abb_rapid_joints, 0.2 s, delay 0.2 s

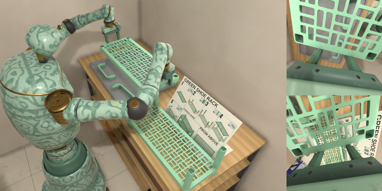R joints 108 44 -76 83 140 -136 -2, 563 -293 1108, 10 -2 -99, 99 3 10, 70. L joints 106 42 -72 87 143 -140 10, 551 259 1109, 10 2 -100, -100 -2 -10, 70. Torso joints 292. Base. Camera 35 -952 1825, 38 62 -68, 85 -53 -1
T_ROB_R: MoveAbsJ [107.9,44.2,-76.4,82.7,140.1,-135.9,-1.9], vmax, fine, tool0;
T_ROB_R: g_MoveTo 70.2;
T_ROB_L: MoveAbsJ [105.5,41.8,-72.4,87.0,142.7,-139.8,10.0], vmax, fine, tool0;
T_ROB_L: g_MoveTo 69.7;
Set_torso [291.5];
Set_base [0.0,0.0,0.0];

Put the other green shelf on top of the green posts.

T_ROB_R: MoveAbsJ [108.2,43.2,-76.7,82.9,141.0,-134.8,-0.5], vmax, fine, tool0;
T_ROB_L: MoveAbsJ [105.5,40.9,-72.1,87.4,142.7,-138.4,10.8], vmax, fine, tool0;
Set_base [0.0,-14.3,0.0];
